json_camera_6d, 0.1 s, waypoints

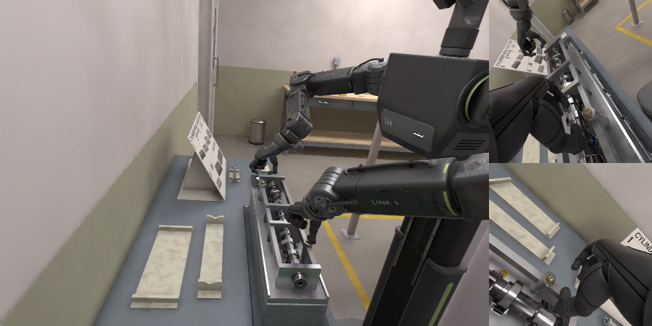R 63 40 959, -9 92 39, -100 -6 -7, 18, tips 14 18 90, 14 61 91, 5 36 62, -9 34 55, -18 33 50. L 144 172 671, -8 91 40, 17 41 -90, 18, tips 14 -18 90, 14 -60 92, 5 -37 62, -8 -34 55, -18 -33 50. Base. Camera 1454, 8 -91 -40
{"right": {"position": [0.063, 0.040, 0.959], "rotation": [0.039, 0.396, -0.917, -0.996, -0.064, -0.070], "gripper": 0.018, "thumb": [0.014, 0.018, 0.090], "index": [0.014, 0.061, 0.091], "middle": [0.005, 0.036, 0.062], "ring": [-0.009, 0.034, 0.055], "little": [-0.018, 0.033, 0.050]}, "left": {"position": [0.144, 0.172, 0.671], "rotation": [0.983, 0.006, 0.186, 0.167, 0.408, -0.898], "gripper": 0.018, "thumb": [0.014, -0.018, 0.090], "index": [0.014, -0.060, 0.092], "middle": [0.005, -0.037, 0.062], "ring": [-0.008, -0.034, 0.055], "little": [-0.018, -0.033, 0.050]}, "base": [0.000, 0.000, 0.000]}

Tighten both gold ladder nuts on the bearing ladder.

{"right": {"position": [0.066, 0.009, 0.955], "rotation": [0.039, 0.396, -0.917, -0.995, -0.064, -0.070], "gripper": 0.030, "thumb": [0.012, 0.008, 0.092], "index": [0.013, 0.071, 0.093], "middle": [0.005, 0.036, 0.062], "ring": [-0.009, 0.034, 0.055], "little": [-0.017, 0.033, 0.049]}, "left": {"position": [0.148, 0.148, 0.651], "rotation": [0.981, 0.007, 0.192, 0.172, 0.409, -0.896], "gripper": 0.030, "thumb": [0.012, -0.008, 0.092], "index": [0.013, -0.071, 0.093], "middle": [0.005, -0.037, 0.061], "ring": [-0.009, -0.034, 0.055], "little": [-0.017, -0.032, 0.049]}, "base": [0.000, 0.000, 0.001]}
